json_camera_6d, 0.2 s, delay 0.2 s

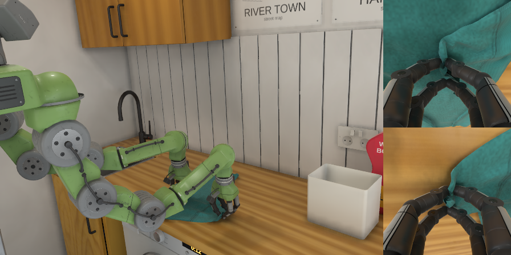R 125 308 1256, 9 86 51, -77 -26 58, 0, tips 19 -1 147, 18 15 146, -18 5 148, -18 -5 148. L -34 266 1397, 10 86 51, -79 -24 56, 1, tips 18 2 148, 18 -15 147, -18 -6 148, -18 5 147. Base. Camera 1567, -8 -96 -27
{"right": {"position": [0.125, 0.308, 1.256], "rotation": [-0.633, 0.446, -0.633, -0.768, -0.263, 0.583], "gripper": 0.000, "thumb": [0.019, -0.001, 0.147], "index": [0.018, 0.015, 0.146], "middle": [-0.018, 0.005, 0.148], "ring": [-0.018, -0.005, 0.148]}, "left": {"position": [-0.034, 0.266, 1.397], "rotation": [-0.601, 0.458, -0.655, -0.793, -0.242, 0.559], "gripper": 0.001, "thumb": [0.018, 0.002, 0.148], "index": [0.018, -0.015, 0.147], "middle": [-0.018, -0.006, 0.148], "ring": [-0.018, 0.005, 0.147]}, "base": [0.000, 0.000, 0.000]}

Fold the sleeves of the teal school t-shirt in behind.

{"right": {"position": [0.125, 0.308, 1.256], "rotation": [-0.633, 0.446, -0.633, -0.768, -0.263, 0.583], "gripper": 0.000, "thumb": [0.019, 0.012, 0.140], "index": [0.018, -0.004, 0.139], "middle": [-0.018, -0.015, 0.137], "ring": [-0.018, 0.015, 0.137]}, "left": {"position": [-0.034, 0.270, 1.393], "rotation": [-0.603, 0.457, -0.654, -0.793, -0.249, 0.556], "gripper": 0.000, "thumb": [0.018, -0.012, 0.140], "index": [0.018, 0.004, 0.139], "middle": [-0.018, 0.014, 0.138], "ring": [-0.018, -0.015, 0.137]}, "base": [0.000, 0.000, 0.000]}
